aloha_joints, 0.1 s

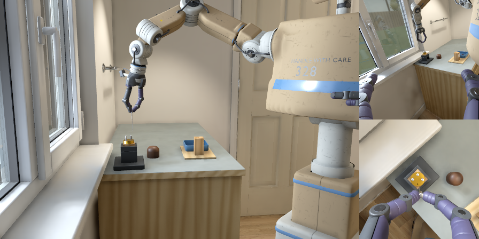R joints -29 129 -6 87 -53 20 -81, 330 -649 234, 2 -25 -97, -99 -16 2, 2, tips 0 -6 145, 0 12 145. L joints 3 37 8 136 -66 22 137, 270 106 321, 11 -99 -7, -98 -10 -18, 126, tips 0 75 146, 0 -74 147. Torso joints 536. Base. Camera 1037 349 389, -69 -71 -16, -72 70 0
[0.050, 0.646, 0.138, 2.379, -1.143, 0.384, 2.394, 1.00, 0.000, 0.075, 0.146, 0.000, -0.074, 0.147, -0.511, 2.249, -0.099, 1.527, -0.919, 0.350, -1.418, 0.02, 0.000, -0.006, 0.145, 0.000, 0.012, 0.145, 0.536, 0.000, 0.000, 0.000]

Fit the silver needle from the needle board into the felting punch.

[0.049, 0.646, 0.139, 2.380, -1.143, 0.385, 2.393, 1.00, 0.000, 0.075, 0.146, 0.000, -0.074, 0.147, -0.563, 2.222, -0.085, 1.526, -0.870, 0.300, -1.415, 0.00, 0.000, 0.004, 0.140, 0.000, -0.003, 0.139, 0.536, 0.000, 0.000, 0.000]
